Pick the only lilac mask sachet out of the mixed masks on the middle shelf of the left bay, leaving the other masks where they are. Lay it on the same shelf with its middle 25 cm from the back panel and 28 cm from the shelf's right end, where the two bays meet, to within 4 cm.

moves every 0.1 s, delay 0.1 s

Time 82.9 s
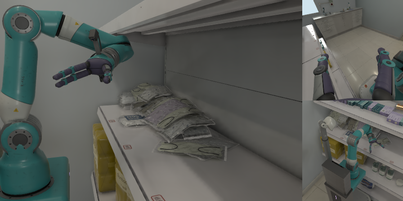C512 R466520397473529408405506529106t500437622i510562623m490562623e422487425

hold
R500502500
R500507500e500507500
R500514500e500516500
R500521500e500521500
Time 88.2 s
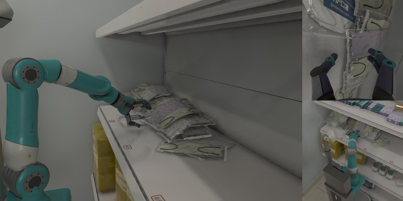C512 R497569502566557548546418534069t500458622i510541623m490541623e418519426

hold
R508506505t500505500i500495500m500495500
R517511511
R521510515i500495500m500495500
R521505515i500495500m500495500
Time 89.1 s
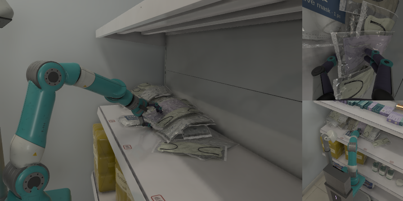C512 R510573511566558548546418534056t500462622i510532623m490532623e429522437

R495487499i500495500m500495500
R494487500i500495500m500495500
R495490501i500495500m500495500
R496494501i500495500m500495500
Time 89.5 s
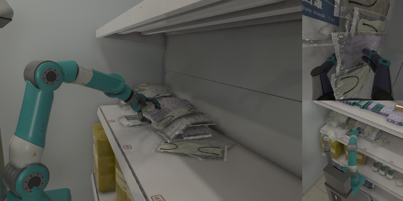C512 R508568512566557548546418534053t500460622i510527623m490527623e427522437

R498497501i500495500m500495500
Ri500495500m500495500
Ri500495500m500495500
Ri500495500m500495500
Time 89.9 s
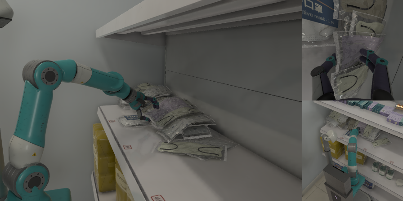C512 R507566512566557548546418534048t500460622i510522623m490522623e427521436

Ri500495500m500495500
Ri500495500m500495500
Ri500495500m500495500
Ri500495500m500495500
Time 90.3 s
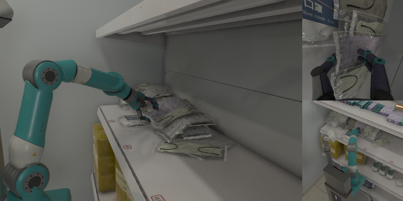C512 R507567512566557548546418534042t500460622i510516623m490516623e427521436

Ri500495500m500495500
R500499500i500495500m500495500
Ri500495500m500495500
Ri500495500m500495500
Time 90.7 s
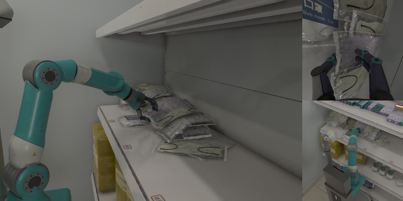C512 R507566512566557548546418534037t500460622i510511623m490511623e427521436

Ri500494500m500494500
Ri500494500m500494500
Ri500494500m500494500
R500499500i500494500m500494500
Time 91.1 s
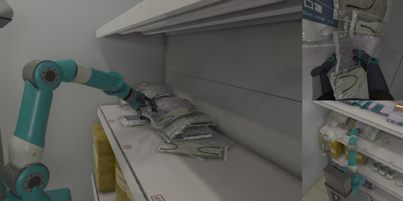C512 R507566512566557548546418534031t500460622i510505624m490505624e427521436

Rt500502500i500498499m500498499
Rt500507500i500497498m500497498
Rt500505500i500497500m500497500
Rt500505500
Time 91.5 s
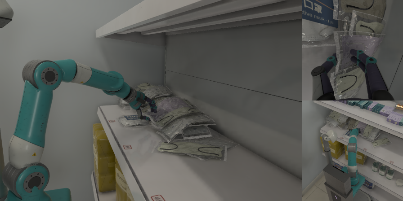C512 R507566512566557548546418534023t500463622i510501622m490501622e427521436

R500499500t500505500
R496496505501503500500t500505500i500499500m500499500
R492490511501506499500t500505500
R489477511501507498500t500505500
